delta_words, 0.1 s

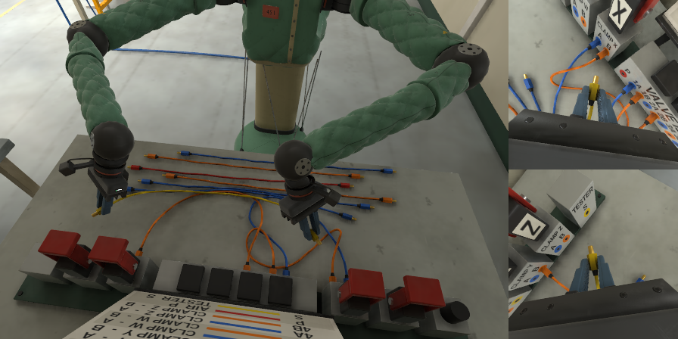R -392 640 345, -37 87 -34, -68 0 73, 17. L 150 640 276, 29 86 -42, -83 0 -56, 17. Base. Camera 764, 1 81 59, 100 -1 0

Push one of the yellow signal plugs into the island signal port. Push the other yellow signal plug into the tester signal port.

R left 16 up 1 near 13 ccw 8 close 17 L left 52 near 8 cw 8 close 17 B500500500
